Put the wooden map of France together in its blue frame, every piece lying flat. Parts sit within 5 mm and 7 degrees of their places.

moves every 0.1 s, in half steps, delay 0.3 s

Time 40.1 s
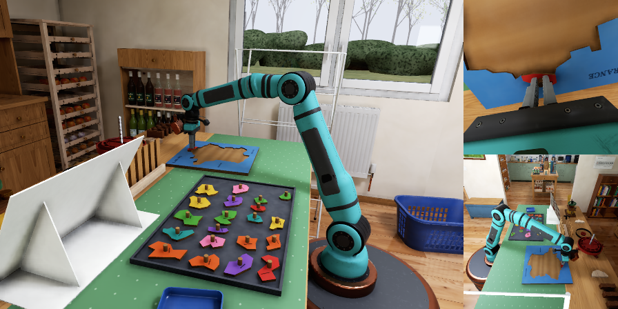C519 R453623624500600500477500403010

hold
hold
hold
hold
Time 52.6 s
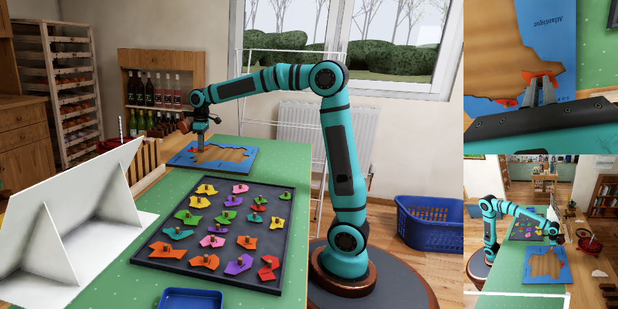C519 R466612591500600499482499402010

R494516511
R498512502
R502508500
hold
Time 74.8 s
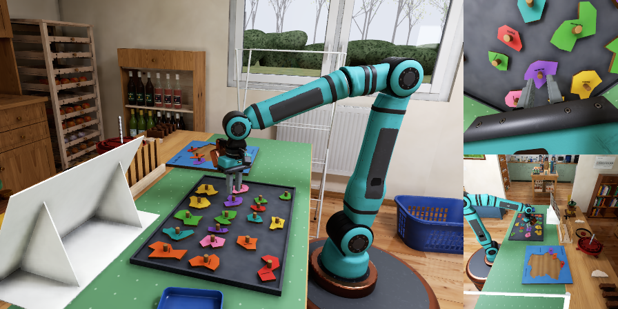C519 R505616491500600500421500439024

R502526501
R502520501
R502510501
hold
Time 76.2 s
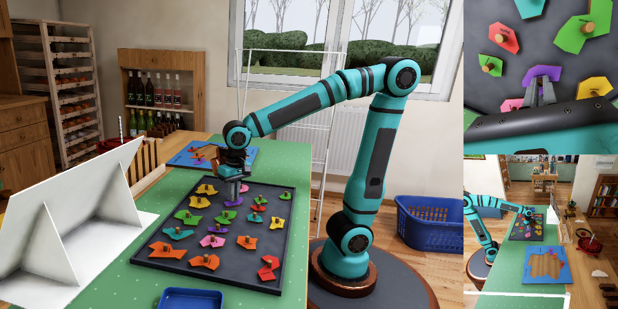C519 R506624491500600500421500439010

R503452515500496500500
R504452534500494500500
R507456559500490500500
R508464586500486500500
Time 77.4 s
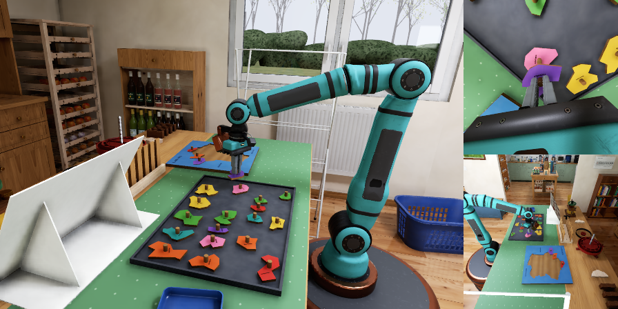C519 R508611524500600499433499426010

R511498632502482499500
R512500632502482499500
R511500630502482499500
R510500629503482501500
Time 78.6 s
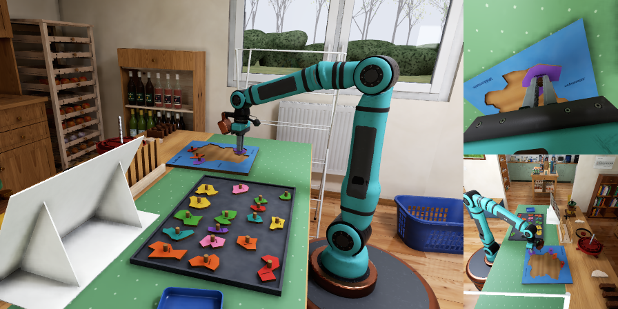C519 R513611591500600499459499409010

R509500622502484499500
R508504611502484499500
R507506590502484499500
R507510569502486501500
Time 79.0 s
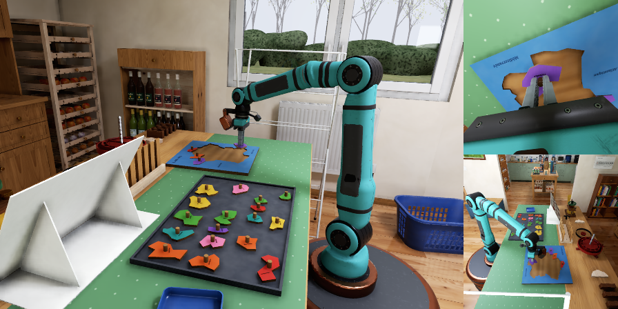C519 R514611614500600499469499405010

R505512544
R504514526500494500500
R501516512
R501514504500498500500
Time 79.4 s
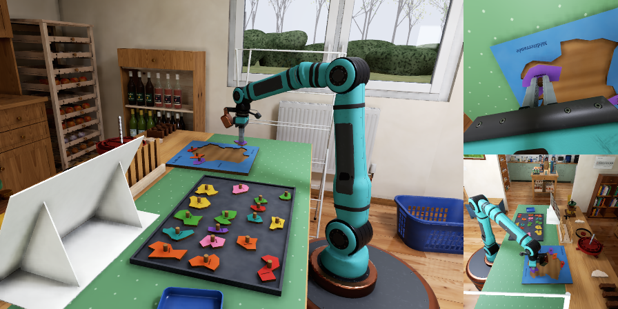C519 R515613630500600500478500403010

R502508500
hold
hold
hold
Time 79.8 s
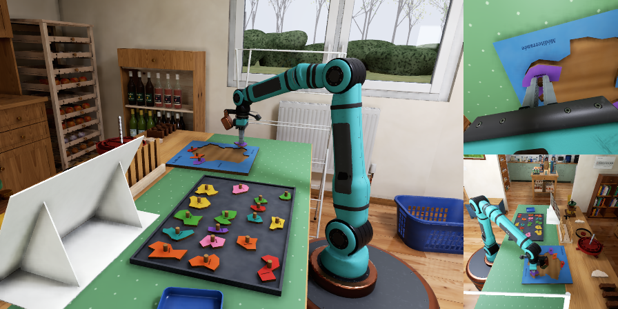C519 R516616633500600500479500402010

hold
hold
hold
R501496496
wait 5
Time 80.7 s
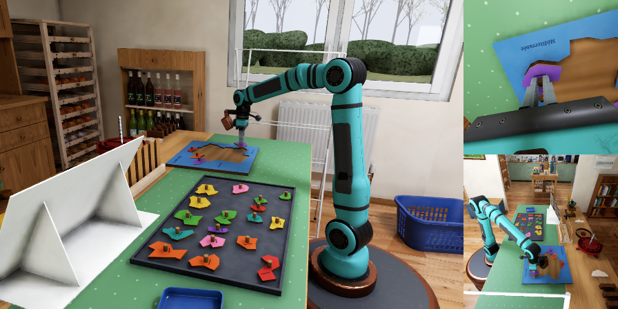C519 R516616632500600500479500402010

hold
R502508500
R502516500
R502524500
R502522498
R502518498
R500512498
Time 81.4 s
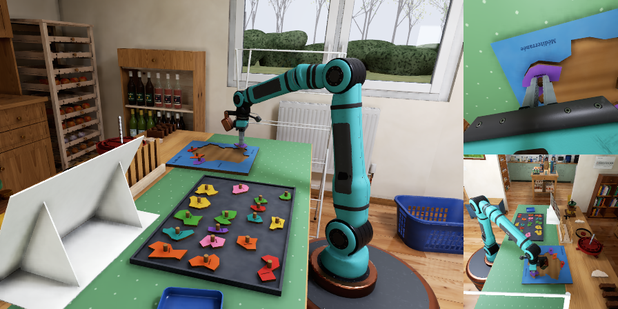C519 R516618632500600500479500402010

R500510498
R502510498
R502508498
R502506498
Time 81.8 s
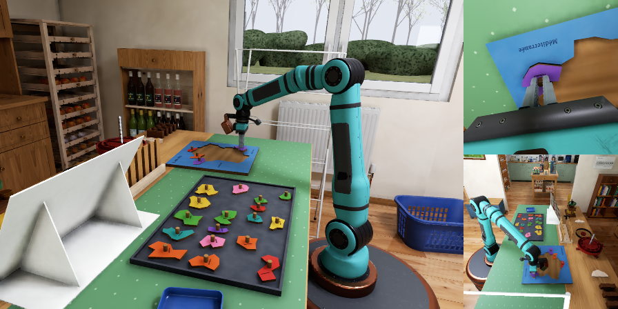C519 R516622632500600500479500402010

R502502498
hold
R502498500
R502498500
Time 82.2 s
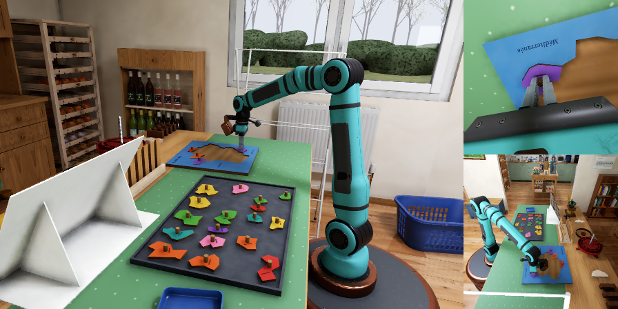C519 R516624632500600500479500402010

hold
R502498498
hold
R502498498500500500514
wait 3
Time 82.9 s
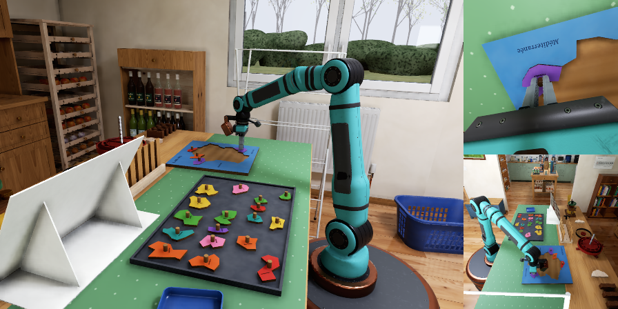C519 R516624632500600500479500402010

R502496498
R502492498
R502484498
R501468496
R500456490
R499450474500498500500
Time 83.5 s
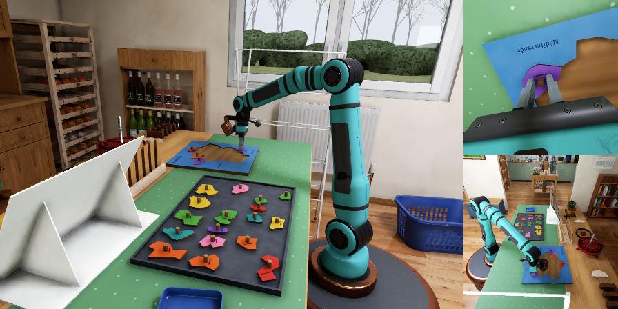C519 R516624632500600500479500402024

R496452454500496500500
R495458426500494500500
R490466402500494500500
R488476384500492500500
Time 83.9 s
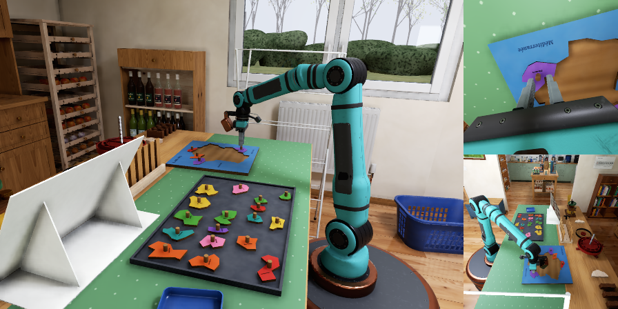C519 R515617630500600500480500402024

R487484374500492500500
R486490371500492500500
R488494370500494500500
R487498370498494500500
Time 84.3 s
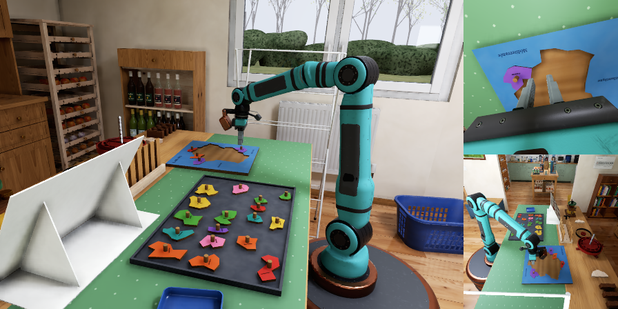C519 R514612613500600500484500401024

R486498369498494500500
R485498369498492502500
R487498369498492502500
R486496369498492502500
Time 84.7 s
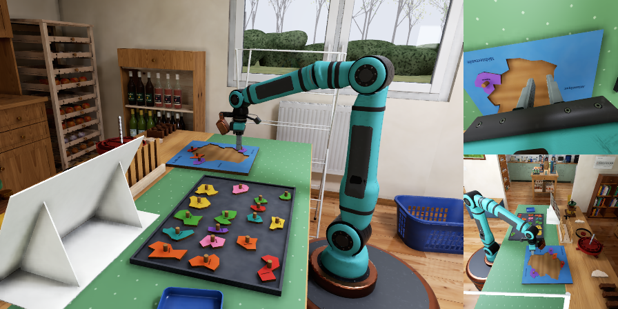C519 R511611591500600500488500401024

R486498369498494500500
R486498369500494500500
R487498369500492500500
R486498369500492500500
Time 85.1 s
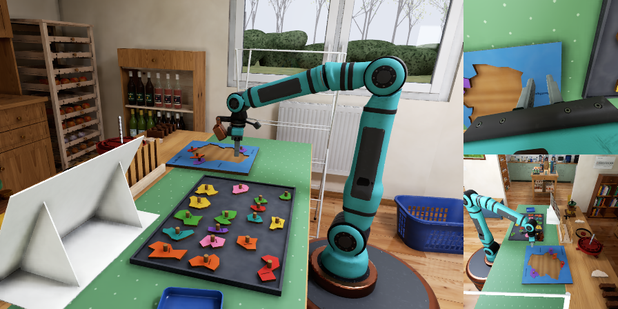C519 R508611568500600500493500400024

R486498371498492500500
R486498370498492500500
R487498370498492500500
R487498368498494500500
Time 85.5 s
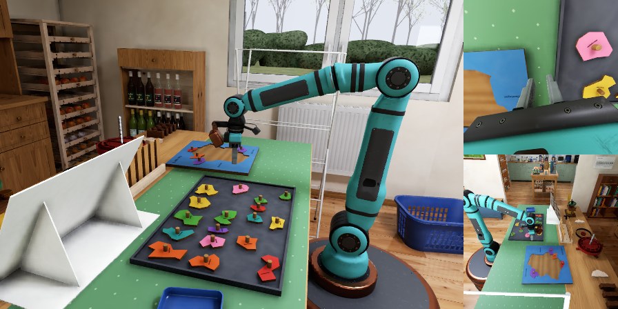C519 R506611545500600501497501400024

R486498370498494500500
R486498370498494502500
R484498370498492502500
R486498370498492502500
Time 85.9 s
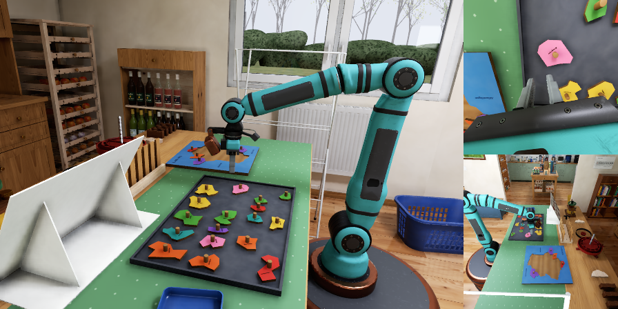C519 R503611523501600501501501400024

R485498369498492500500
R485498369498492500500
R485498369498494500500
R486498371498494500500
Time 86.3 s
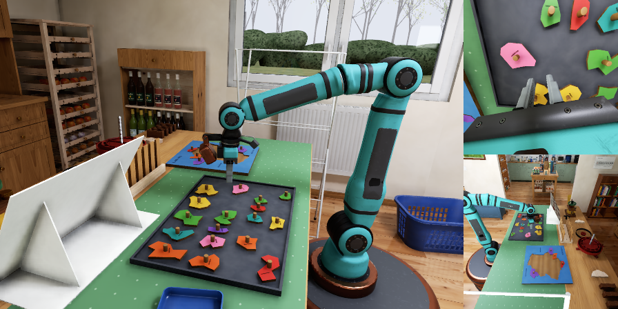C519 R501611500500600501506501400024

R486498370498494500500
R485498370498492500500
R486498372498492500500
R486500381498492500500
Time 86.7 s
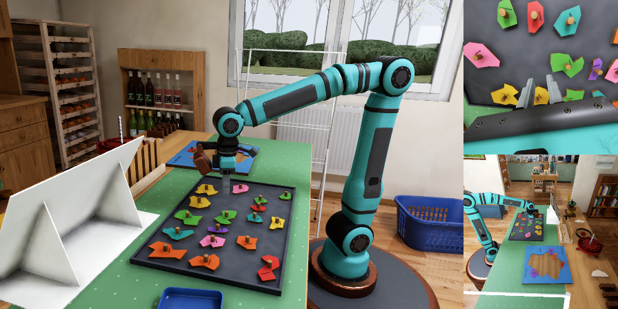C519 R498611478500600501510501401024

R488504395498494500500
R490510418498494500500
R493514440
R498516463
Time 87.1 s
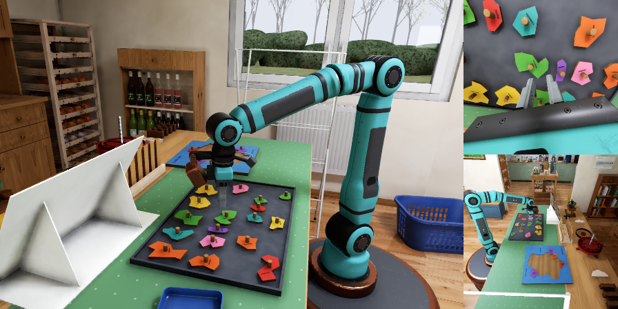C519 R496611456500600501515501401024

R499516480498498502500
R499514492
R500510498
R502506500500500500500
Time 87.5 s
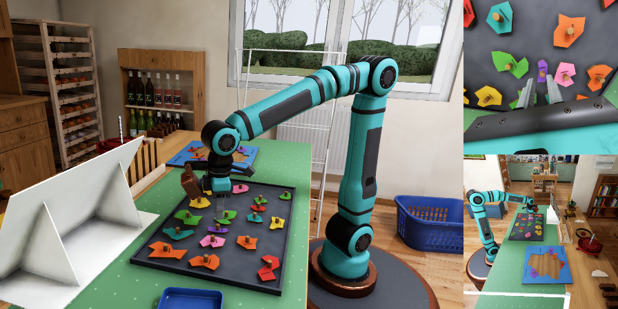C519 R494614446500600501517500401024

hold
hold
hold
hold
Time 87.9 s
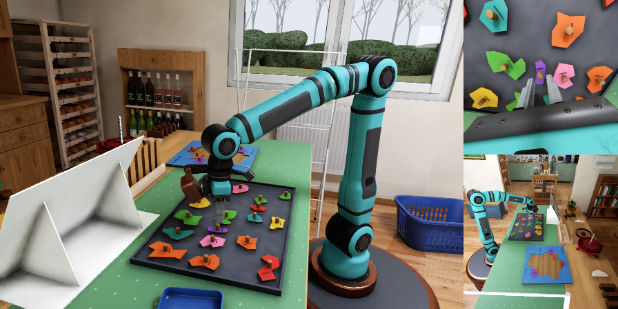C519 R494616445500600500518500402024

hold
R501498504
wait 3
R502510502
R502522502
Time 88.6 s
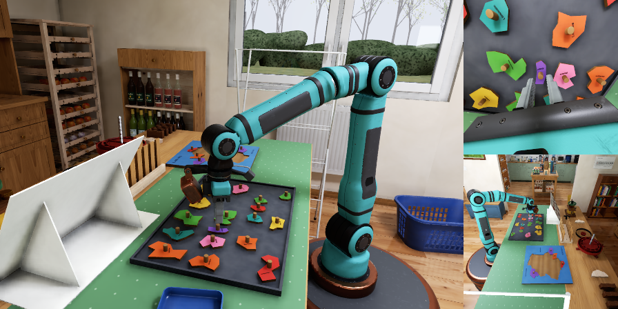C519 R494616445500600500518500402024

R502532502
R502532500
R504526501
R502520500
hold
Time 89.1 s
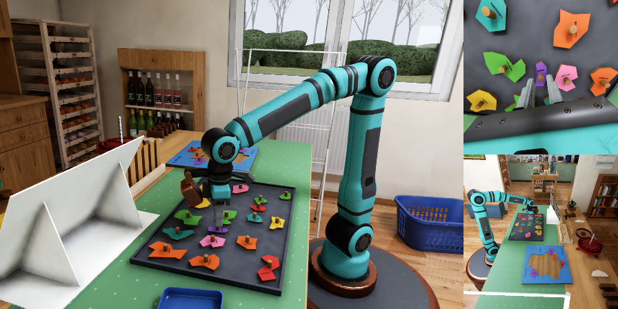C519 R494620445500600500518500402024

R502502502
hold
hold
hold
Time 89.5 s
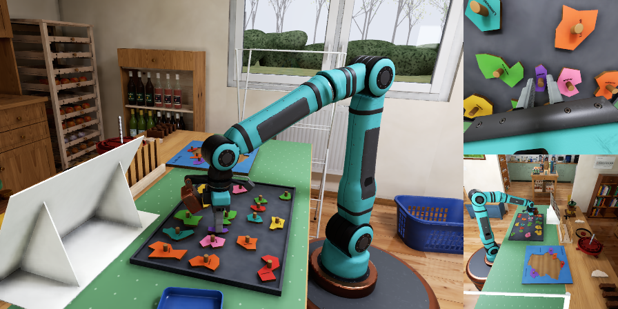C519 R494624445500600500518500402024

R502498500500500500476
hold
hold
hold
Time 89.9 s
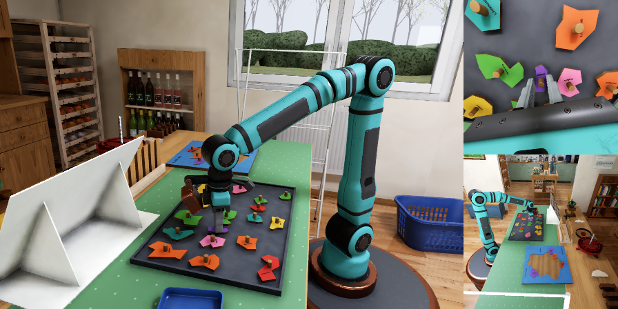C519 R494624445500600500518500402024

R502496502
R502492502
R502484502
R501470504
R503456509
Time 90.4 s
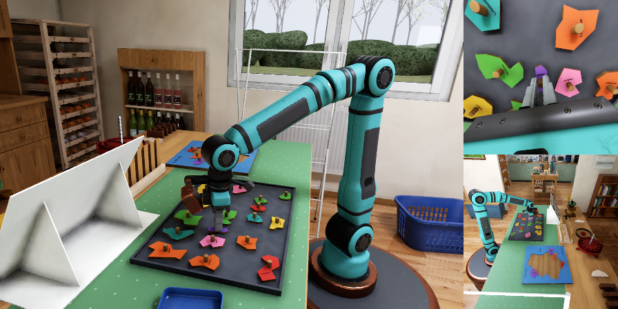C519 R494624445500600500518500402010

R500450524500502500500
R498452544500504500500
R495460574500506500500
R495468599500506500500
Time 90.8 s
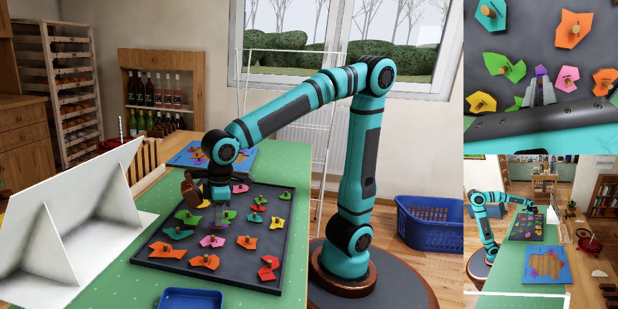C519 R494619446500600500518500402010

R493478616500506500500
R493484626500506500500
R491490632502506500500
R492494636502508500500
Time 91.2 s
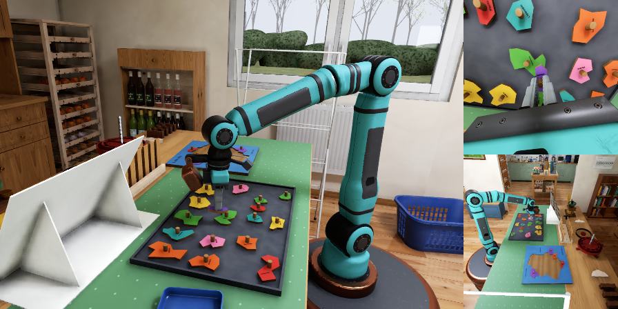C519 R493613459500600500514500401010

R491498636502508500500
R491500636
R491500634502506500500
R492498634502506500500
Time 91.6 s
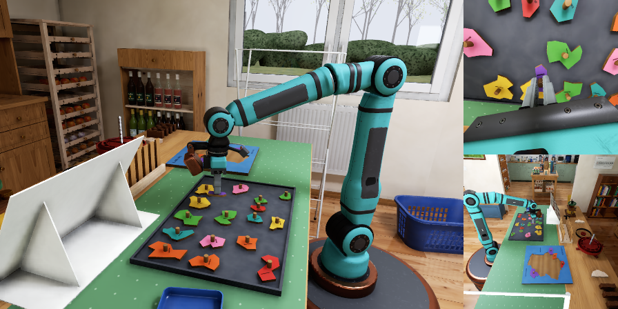C519 R491611482500600499510499401010

R491498634502508500500
R491498636502506502500
R490498636502506500500
R492498636502506500500
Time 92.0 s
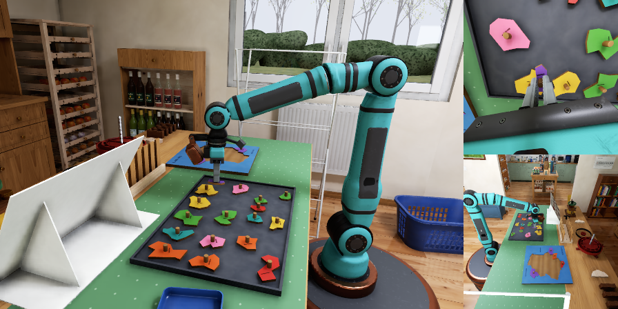C519 R490611505500600499506499400010

R491500636502508500500
R490500636502508500500
R490498634502508500500
R492498634502506500500
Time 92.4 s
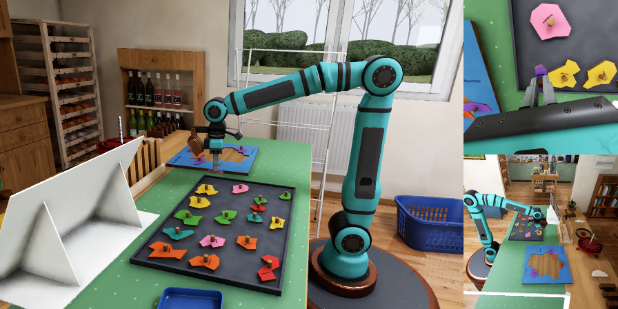C519 R488611528500600499502499400010

R491498634502506500500
R491500634502506500500
R490500634502506500500
R491500634502508500500
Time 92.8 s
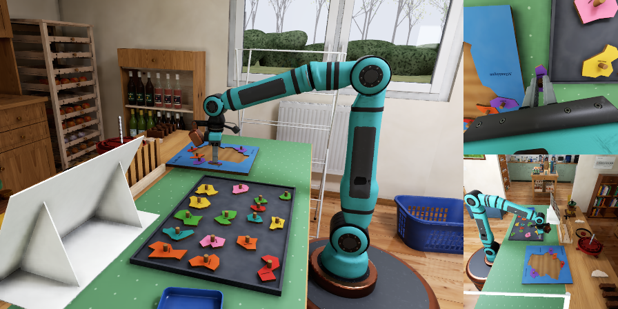C519 R486611552500600499498499400010

R490498635502508500500
R492498633502508500500
R490498633502506500500
R489498633502506500500
